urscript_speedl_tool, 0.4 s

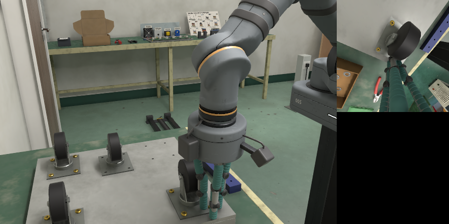R 79 390 486, 0 100 10, -4 -10 99, 19. Base. Camera 1215, -1 36 93, 100 2 0

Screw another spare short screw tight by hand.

speedl(in_tool([-0.018, 0.007, 0.001, 0.01, 0.19, -2.12]), a=5)
rq_move(217)
set_base([0.000, 0.000, 0.000])
